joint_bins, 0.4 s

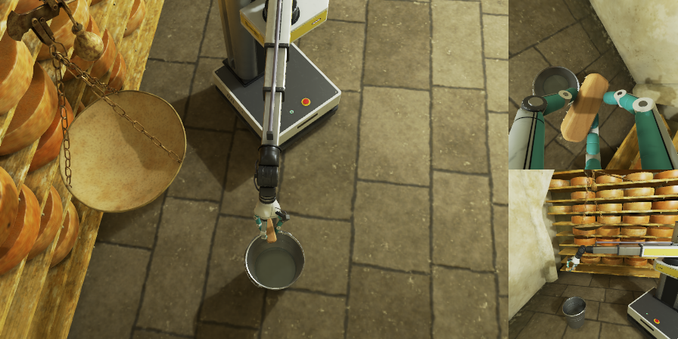R joints 41 170 199 0 -56 69, 764 -623 735, 43 -37 -83, -39 -90 20, 37, tips 0 -34 147, 21 14 145, -19 11 145. Torso joints 459. Camera 1155 -863 2384, -35 20 -92, 60 80 -5

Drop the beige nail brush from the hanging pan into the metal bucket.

128 128 128 128 128 128 40 128 128 128 128 128 128 128 128 128 103
